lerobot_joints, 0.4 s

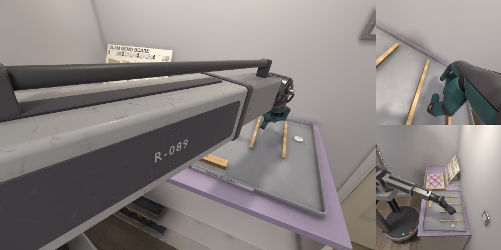R joints 14 80 153 3 -42 -4, 766 -156 59, 0 1 -100, 98 -20 0, 19, tips 17 21 105, 17 75 105, 7 36 86, -9 31 79, -18 32 70. Torso joints 674. Base. Camera 132 -172 458, 69 42 -58, 51 -86 -1
{"j1.pos": 14.0, "j2.pos": 79.5, "j3.pos": 152.9, "j4.pos": 2.9, "j5.pos": -42.5, "j6.pos": -4.1, "grip.pos": 21, "thumb_x.pos": 16.8, "thumb_y.pos": 21.5, "thumb_z.pos": 104.9, "index_x.pos": 16.6, "index_y.pos": 75.0, "index_z.pos": 105.4, "middle_x.pos": 6.7, "middle_y.pos": 36.4, "middle_z.pos": 86.1, "ring_x.pos": -9.1, "ring_y.pos": 31.3, "ring_z.pos": 78.5, "little_x.pos": -18.1, "little_y.pos": 31.9, "little_z.pos": 69.9, "t1.pos": 673.5, "forward.pos": 0.0, "left.pos": 0.0, "turn_left.pos": 0.0}

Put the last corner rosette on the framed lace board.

{"j1.pos": 19.6, "j2.pos": 80.2, "j3.pos": 201.2, "j4.pos": -2.3, "j5.pos": -42.9, "j6.pos": 4.1, "grip.pos": 21, "thumb_x.pos": 16.1, "thumb_y.pos": 20.8, "thumb_z.pos": 104.7, "index_x.pos": 16.5, "index_y.pos": 74.9, "index_z.pos": 105.3, "middle_x.pos": 6.6, "middle_y.pos": 36.6, "middle_z.pos": 86.3, "ring_x.pos": -8.7, "ring_y.pos": 31.0, "ring_z.pos": 77.3, "little_x.pos": -17.8, "little_y.pos": 32.2, "little_z.pos": 70.7, "t1.pos": 673.5, "forward.pos": -0.1, "left.pos": 0.1, "turn_left.pos": 0.0}
